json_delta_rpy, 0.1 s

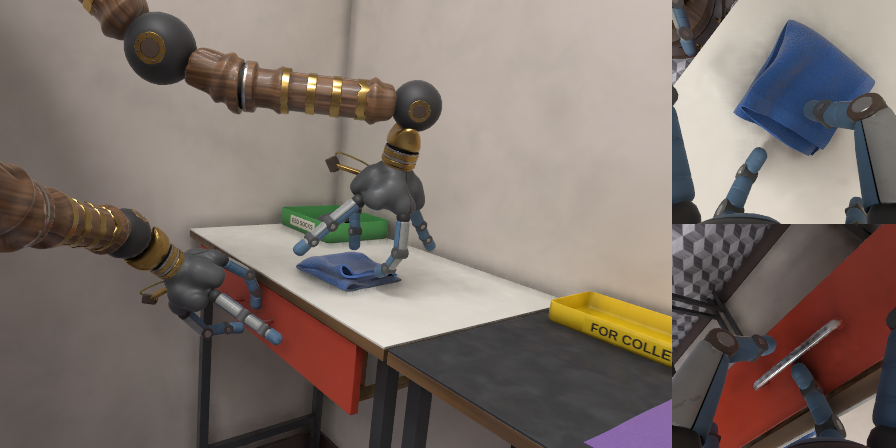R 533 78 716, 79 -1 -62, 62 0 79, 33, tips 0 -26 179, 146 0 157, 0 26 179, -146 0 157. L 700 -73 860, -1 29 -96, 8 95 29, 71, tips 0 45 179, 145 0 158, 0 -45 179, -145 0 158. Base. Camera 94 -779 1096, 59 79 -19, 81 -58 8

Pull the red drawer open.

{"right": {"position": {"x": 0.1, "y": 0.6, "z": 0.3}}, "left": {"position": {"x": -2.5, "y": 1.2, "z": 9.2}, "rotation": {"roll": -1.3, "pitch": -3.4, "yaw": 3.9}}}
